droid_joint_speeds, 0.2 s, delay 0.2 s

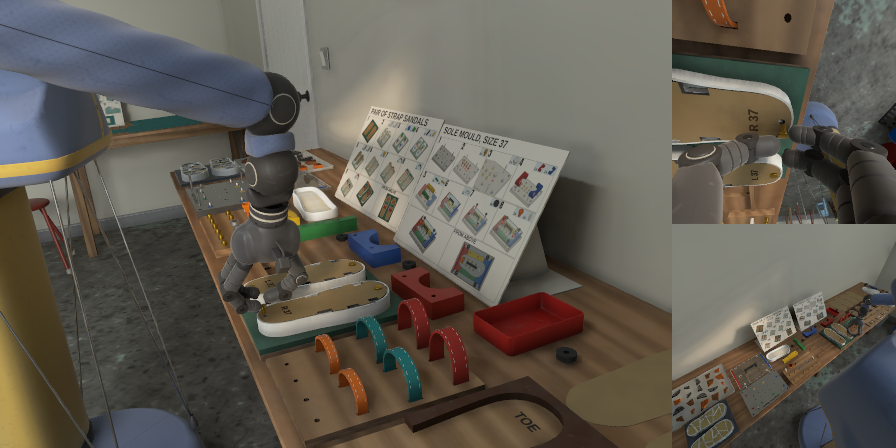R joints 93 72 -116 105 -68 16 -77, 563 -495 46, -21 30 -93, -94 -33 10, 5, tips 0 -16 159, 15 14 161, -15 8 159. Torso joints 781. Base. Camera 672 -1404 474, 3 95 -32, 99 -7 -9

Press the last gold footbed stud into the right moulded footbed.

[-0.03, -0.02, 0.01, -0.13, -0.01, 0.21, -0.12, 1.00, 0.000, 0.000, 0.000, 0.000, 0.000, 0.000, 0.000, 0.000, 0.000, 0.000, 0.000, 0.000, 0.00]
